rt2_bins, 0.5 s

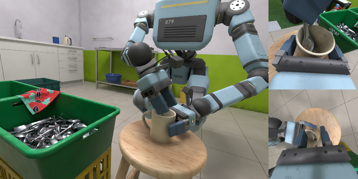R 691 94 582, 0 57 -82, 96 -22 -15, 42. L 650 79 506, 76 -62 -21, -63 -78 0, 94. Camera 1061 171 710, -87 -44 -23, -46 88 6

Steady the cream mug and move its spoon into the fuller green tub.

0 128 128 128 129 130 128 254 129 128 128 128 128 128 155
